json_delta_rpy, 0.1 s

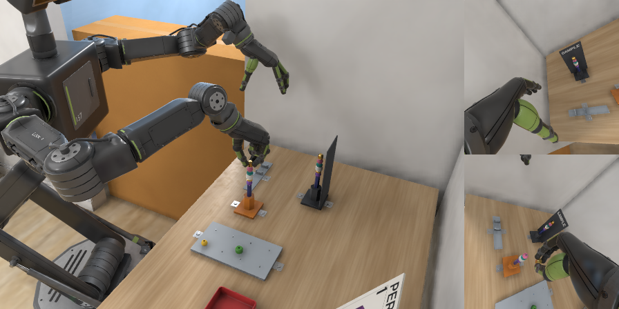R 586 -140 961, 1 0 -100, 87 49 1, 5, tips 15 36 124, 23 56 125, 5 56 125, -10 43 56, -22 42 51. L 597 107 1046, 0 0 -100, -100 0 0, 96, tips 15 12 123, 21 -106 124, 4 -106 125, -13 -107 122, -28 -104 102. Base. Camera 660 -936 1515, -12 82 -56, 99 14 -1

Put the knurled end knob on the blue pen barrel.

{"right": {"position": {"x": -1.4, "y": 7.0, "z": -0.9}, "rotation": {"roll": 0.0, "pitch": 0.0, "yaw": 1.9}, "grip": 0.00}}
